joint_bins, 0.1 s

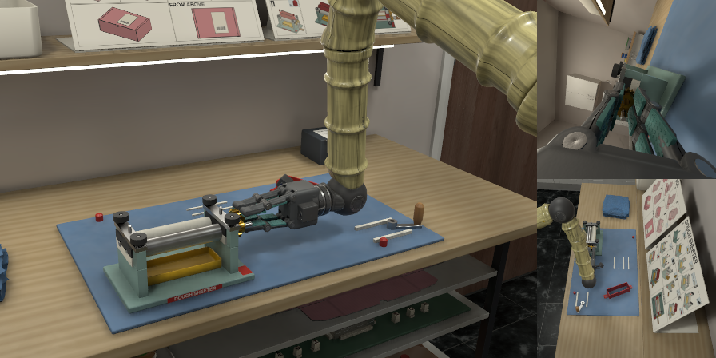R joints 146 57 -64 110 93 -100 98, 390 -748 93, 97 23 0, 0 0 -100, 18. Torso joints 605. Base. Camera 652 221 562, -28 -89 -37, -96 29 3

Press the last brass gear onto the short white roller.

128 129 126 128 127 126 128 24 128 128 128 128
